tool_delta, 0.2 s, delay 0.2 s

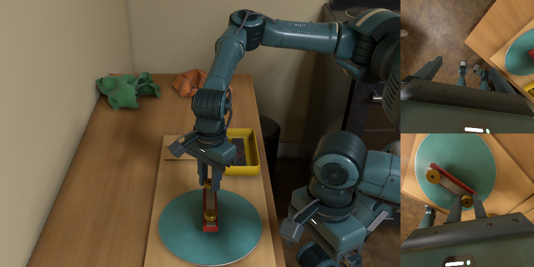R 17 650 747, 0 100 0, -75 0 66, 26. L 181 559 448, 0 100 0, -44 0 90, 110. Base. Camera 752, 0 57 82, 100 1 0

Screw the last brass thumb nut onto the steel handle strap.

R500500509500500500494 L500500500 B500500500
